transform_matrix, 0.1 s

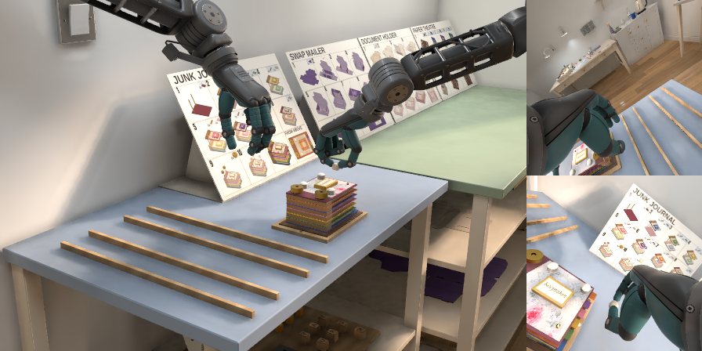R 206 -155 79, 0 1 -100, 96 27 0, 3, tips 18 33 106, 18 59 108, 7 44 63, -10 42 56. L 158 130 193, 0 1 -100, 96 27 0, 33, tips 15 -23 124, 24 -71 125, 6 -71 125, -10 -40 66. Base. Camera -704 787 496, 74 -60 -32, -63 -78 0
right matrix: -0.267 0.964 0.001 0.206 0.964 0.267 0.006 -0.155 0.005 0.002 -1.000 0.079; gripper: 0.003; thumb: 0.018 0.033 0.106; index: 0.018 0.059 0.108; middle: 0.007 0.044 0.063; ring: -0.010 0.042 0.056
left matrix: -0.273 0.962 -0.001 0.158 0.962 0.273 0.005 0.130 0.005 0.001 -1.000 0.193; gripper: 0.033; thumb: 0.015 -0.023 0.124; index: 0.024 -0.071 0.125; middle: 0.006 -0.071 0.125; ring: -0.010 -0.040 0.066
base: 0.000 0.000 0.000

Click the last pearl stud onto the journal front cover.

right matrix: -0.267 0.964 0.000 0.162 0.964 0.267 0.005 -0.130 0.005 0.001 -1.000 0.096; gripper: 0.000; thumb: 0.018 0.036 0.104; index: 0.019 0.054 0.105; middle: 0.007 0.045 0.063; ring: -0.010 0.044 0.055
left matrix: -0.272 0.962 0.000 0.158 0.962 0.272 0.005 0.130 0.005 0.001 -1.000 0.193; thumb: 0.016 -0.023 0.124
